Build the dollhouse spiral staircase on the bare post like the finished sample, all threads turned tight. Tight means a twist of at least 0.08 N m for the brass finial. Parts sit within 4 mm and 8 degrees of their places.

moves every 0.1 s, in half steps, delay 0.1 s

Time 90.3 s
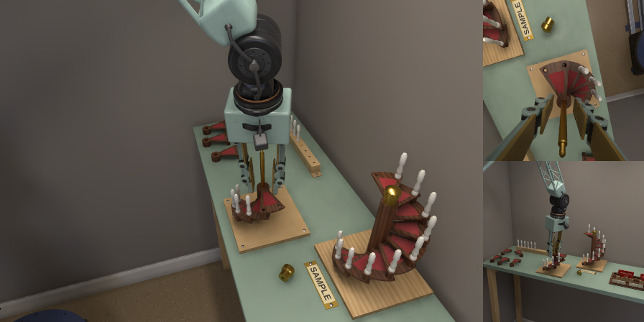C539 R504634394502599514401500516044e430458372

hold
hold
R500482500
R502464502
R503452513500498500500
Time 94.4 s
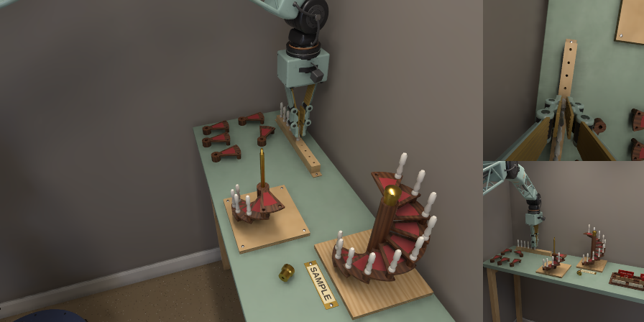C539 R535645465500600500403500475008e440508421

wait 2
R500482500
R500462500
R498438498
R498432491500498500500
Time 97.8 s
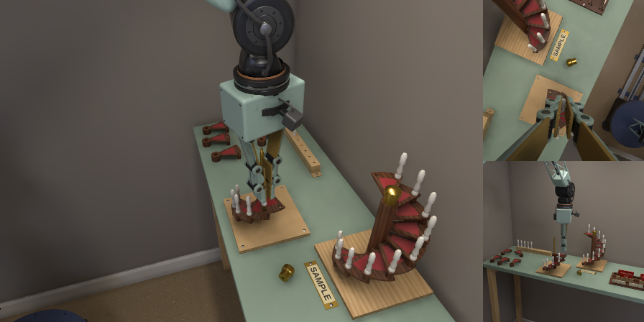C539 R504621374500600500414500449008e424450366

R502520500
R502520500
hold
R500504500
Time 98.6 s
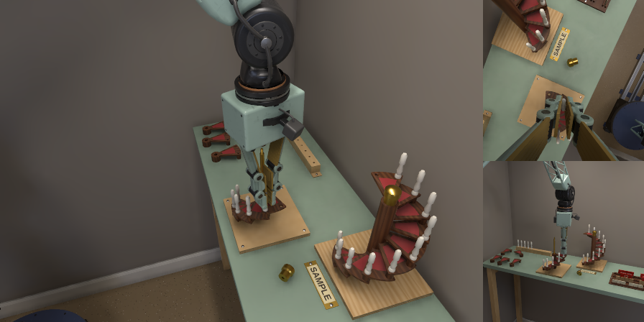C539 R505625374500600500414500449008e426453366

hold
hold
hold
hold
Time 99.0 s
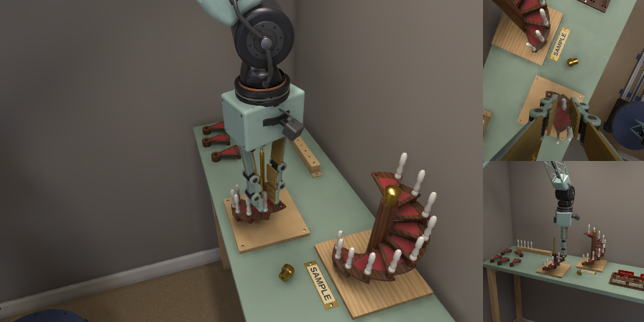C539 R505626374500600500414500449026e426453366

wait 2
R500482500
R500464500
R493442503500498500500
R484438507500496500518
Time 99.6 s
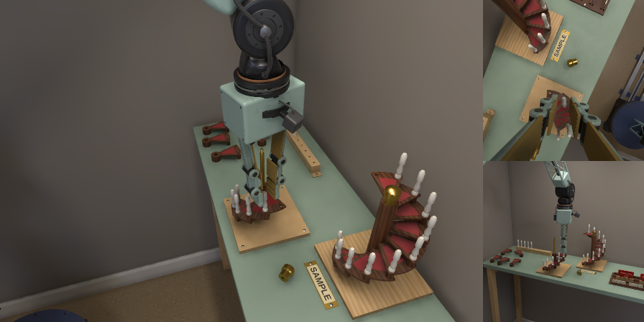C539 R504620374500600500414500449026e425451366

R461442519502488498500
R438458534506480499500
R429480557506472499500
R433498576505468503500
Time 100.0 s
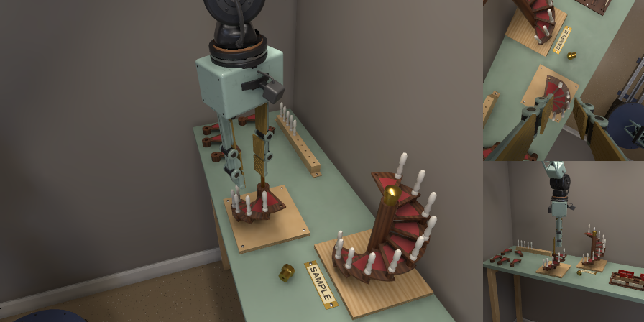C539 R495610379502600503420503440044e415440367

R441518598505466505500
R452534613505464507500
R459546620502464509500
R465550621502464509500
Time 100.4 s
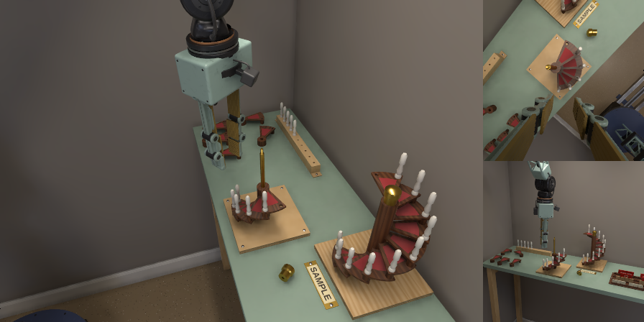C539 R484614400499600505437503422044e411438377

R465550619504464509500
R467550620505466507500
R469552620503466507500
R467554620503466507500
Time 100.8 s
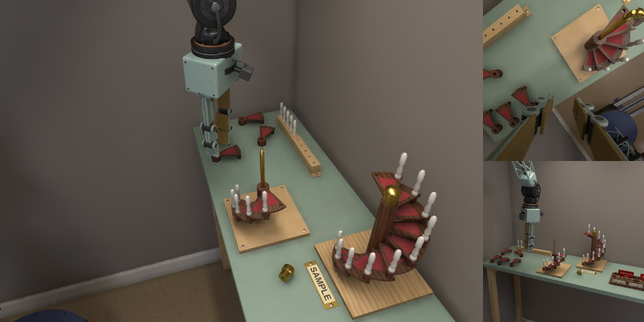C539 R477625425492600504459500409044e414446394

R468558618503466507500
R471560612503468505500
R475560591503474505500
R482560566504482503500
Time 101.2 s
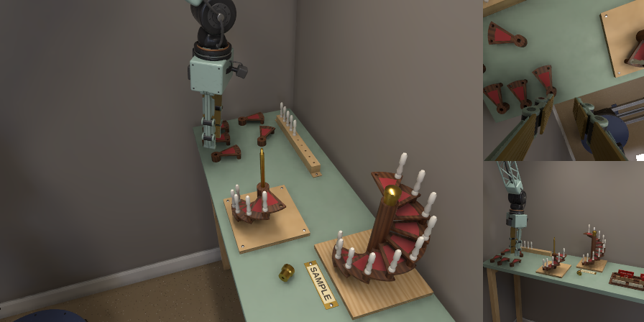C539 R470636449487599501482498402044e417458413

R493554535504490501500
R497542514
R502524500
hold
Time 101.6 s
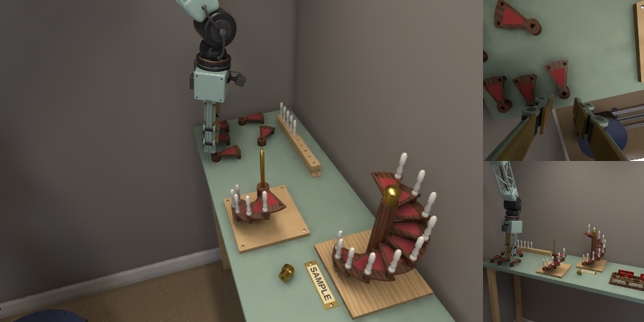C539 R468647455486599500489498401044e419467422

R500500500
hold
R500502500
R500512500
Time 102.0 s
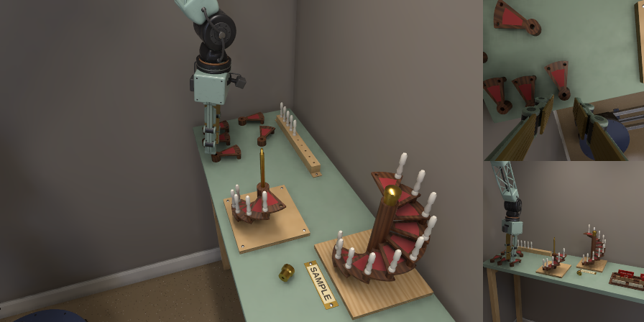C539 R468647455486599501488499401044e420467421

R500522500
R500536500
R500542500
R500538500
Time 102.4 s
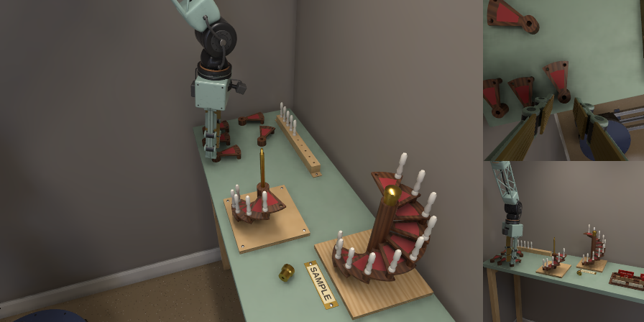C539 R468652455486599501488499401044e421470422

R500528500
R500514500
hold
hold
